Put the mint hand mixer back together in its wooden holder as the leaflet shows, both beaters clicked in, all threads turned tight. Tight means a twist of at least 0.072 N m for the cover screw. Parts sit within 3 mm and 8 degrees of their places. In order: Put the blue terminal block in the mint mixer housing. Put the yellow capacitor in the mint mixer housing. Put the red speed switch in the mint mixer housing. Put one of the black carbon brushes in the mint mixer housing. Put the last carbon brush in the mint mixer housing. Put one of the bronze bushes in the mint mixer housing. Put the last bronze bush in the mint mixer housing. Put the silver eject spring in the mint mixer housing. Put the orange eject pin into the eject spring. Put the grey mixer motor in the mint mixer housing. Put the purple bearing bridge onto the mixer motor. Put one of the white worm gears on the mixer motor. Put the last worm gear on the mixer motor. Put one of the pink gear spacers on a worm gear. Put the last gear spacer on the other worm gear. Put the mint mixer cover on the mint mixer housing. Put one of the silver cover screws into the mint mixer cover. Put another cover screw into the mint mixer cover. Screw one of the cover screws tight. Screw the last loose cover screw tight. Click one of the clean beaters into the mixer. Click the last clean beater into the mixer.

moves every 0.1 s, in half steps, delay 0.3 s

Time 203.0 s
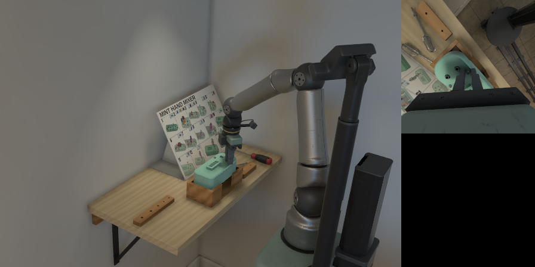C526 R537737674500600500554500416014e591629621

R500500498500386500500
R500502500500394500485
R500500500500434500500
R500500500
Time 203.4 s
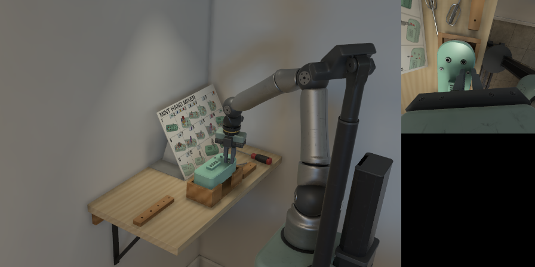C526 R537737674500600500599500487014e596630625

hold
R500500500500508500500
R500500500500548500500
R500500500500592500500
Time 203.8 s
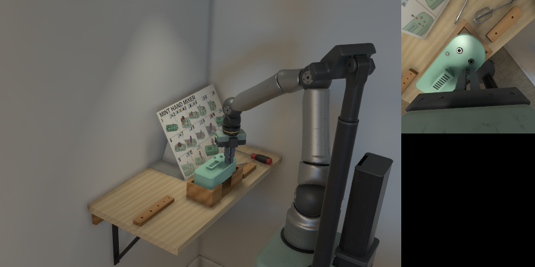C526 R537737674500600500596500527007e597631627

R500500500500610500500
R500500500500614500500e485496485
R500500500500614500500
R500500500500614500500
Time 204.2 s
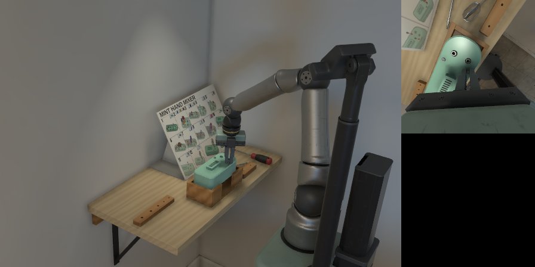C526 R537737674500600500598500480007e594629624

R500500500500614500500
R500500500500614500500
R500500500500614498500
R500500500500614498500
